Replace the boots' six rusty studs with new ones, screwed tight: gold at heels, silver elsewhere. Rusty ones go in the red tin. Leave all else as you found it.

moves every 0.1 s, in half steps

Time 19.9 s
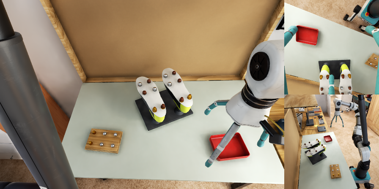C552 R550623302500600500402500520175t500404700i583548700m417548700e561581218

R498498499
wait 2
Re506498500
R498498499e508492500
Re510486498
R496500499e510482498
Re510480498
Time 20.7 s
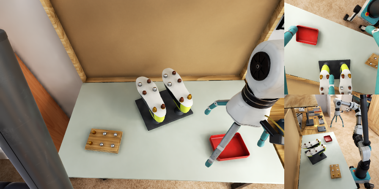C552 R551623302500600500402500520175t500404700i583548700m417548700e562579218

Re511476495
Re511474493
Re513470493
R498500499e513466493
Re513462493
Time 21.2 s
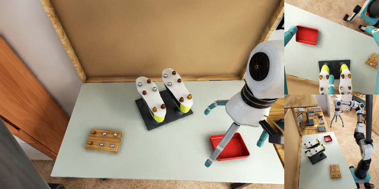C552 R550623302500600500402500520175t500404700i583548700m417548700e563573216

Re515460492
Re515458494
Re515456494
Re515456494
Re513456495
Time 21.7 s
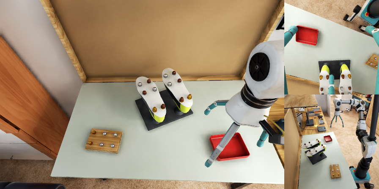C552 R550623302500600499402500520175t500404700i583548700m417548700e565564215

R498498499e514456497
Re514456497
Re514456498
Re514456498
Re514456498
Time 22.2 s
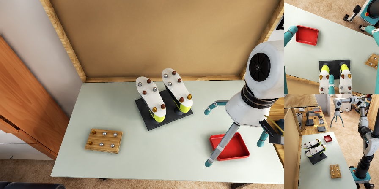C552 R550623302500600499402500520175t500404700i583548700m417548700e566554214

Re515456500
Re515456500
Re515458502
Re515458502
R498496499e515458502
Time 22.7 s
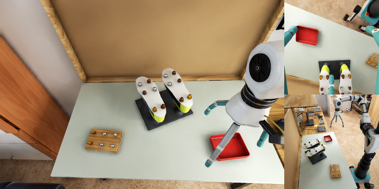C552 R551623302500600499402500520175t500404700i583548700m417548700e568544215

Re516458504
Re516458504
Re514458507
Re514458507
Re514462507
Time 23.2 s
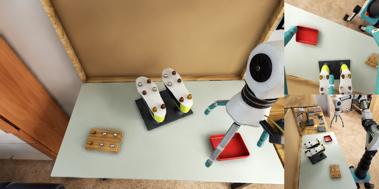C552 R551623302500600500402500520175t500404700i583548700m417548700e570535216

Re514468505
Re511476503
R497496497e511480503
Re509484502
Re509486502
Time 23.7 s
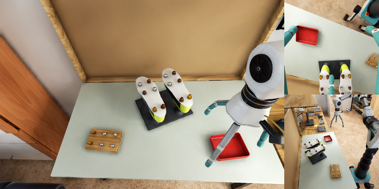C552 R550623302500600500402500520175t500404700i583548700m417548700e571528218

hold
Re506494500
R498496499
hold
hold
